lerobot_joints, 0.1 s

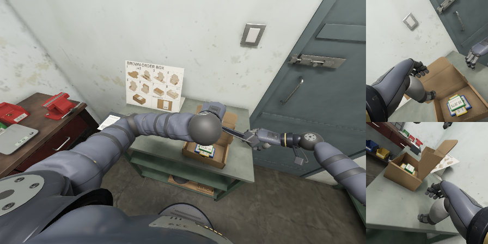R joints 39 56 -52 84 121 -54 -77, 521 -233 912, 9 33 -94, 25 91 34, 59, tips 15 10 124, 21 84 125, 4 84 125, -12 84 122, -28 87 109. L joints 60 13 -67 130 12 -114 68, 450 -23 1111, 33 -4 -94, -93 13 -33, 55, tips 15 -12 124, 21 -82 125, 4 -82 125, -12 -83 121, -27 -84 109. Torso joints 767. Base. Head 15 50. Camera 124 19 1474, 62 17 -77, 26 -97 0
{"right_j1.pos": 38.8, "right_j2.pos": 55.9, "right_j3.pos": -52.2, "right_j4.pos": 84.4, "right_j5.pos": 120.8, "right_j6.pos": -54.2, "right_j7.pos": -77.1, "right_grip.pos": 62, "right_thumb_x.pos": 15.1, "right_thumb_y.pos": 9.7, "right_thumb_z.pos": 124.4, "right_index_x.pos": 21.1, "right_index_y.pos": 84.0, "right_index_z.pos": 125.5, "right_middle_x.pos": 3.8, "right_middle_y.pos": 84.2, "right_middle_z.pos": 125.1, "right_ring_x.pos": -12.3, "right_ring_y.pos": 84.4, "right_ring_z.pos": 121.5, "right_little_x.pos": -27.6, "right_little_y.pos": 86.6, "right_little_z.pos": 109.2, "left_j1.pos": 59.7, "left_j2.pos": 12.5, "left_j3.pos": -66.8, "left_j4.pos": 130.4, "left_j5.pos": 11.8, "left_j6.pos": -113.6, "left_j7.pos": 68.3, "left_grip.pos": 58, "left_thumb_x.pos": 15.5, "left_thumb_y.pos": -11.9, "left_thumb_z.pos": 124.0, "left_index_x.pos": 20.9, "left_index_y.pos": -82.2, "left_index_z.pos": 125.5, "left_middle_x.pos": 3.8, "left_middle_y.pos": -82.4, "left_middle_z.pos": 125.5, "left_ring_x.pos": -12.4, "left_ring_y.pos": -82.6, "left_ring_z.pos": 121.3, "left_little_x.pos": -27.3, "left_little_y.pos": -84.4, "left_little_z.pos": 109.4, "t1.pos": 766.6, "forward.pos": 0.0, "left.pos": 0.0, "turn_left.pos": 0.0, "pan.pos": 15.0, "tilt.pos": 50.0}

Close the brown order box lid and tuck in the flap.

{"right_j1.pos": 38.8, "right_j2.pos": 56.1, "right_j3.pos": -52.2, "right_j4.pos": 84.5, "right_j5.pos": 120.9, "right_j6.pos": -54.2, "right_j7.pos": -77.1, "right_grip.pos": 62, "right_thumb_x.pos": 15.1, "right_thumb_y.pos": 9.5, "right_thumb_z.pos": 124.3, "right_index_x.pos": 21.1, "right_index_y.pos": 84.2, "right_index_z.pos": 125.5, "right_middle_x.pos": 3.8, "right_middle_y.pos": 84.3, "right_middle_z.pos": 125.1, "right_ring_x.pos": -12.2, "right_ring_y.pos": 84.6, "right_ring_z.pos": 121.6, "right_little_x.pos": -27.4, "right_little_y.pos": 86.5, "right_little_z.pos": 108.8, "left_j1.pos": 66.6, "left_j2.pos": 12.9, "left_j3.pos": -65.1, "left_j4.pos": 123.2, "left_j5.pos": 22.0, "left_j6.pos": -108.4, "left_j7.pos": 67.7, "left_grip.pos": 58, "left_thumb_x.pos": 15.6, "left_thumb_y.pos": -11.7, "left_thumb_z.pos": 123.9, "left_index_x.pos": 20.8, "left_index_y.pos": -82.2, "left_index_z.pos": 125.4, "left_middle_x.pos": 3.7, "left_middle_y.pos": -81.9, "left_middle_z.pos": 125.5, "left_ring_x.pos": -12.4, "left_ring_y.pos": -82.8, "left_ring_z.pos": 121.3, "left_little_x.pos": -27.2, "left_little_y.pos": -84.2, "left_little_z.pos": 109.4, "t1.pos": 765.9, "forward.pos": -0.1, "left.pos": 0.0, "turn_left.pos": 0.0, "pan.pos": 15.0, "tilt.pos": 50.0}
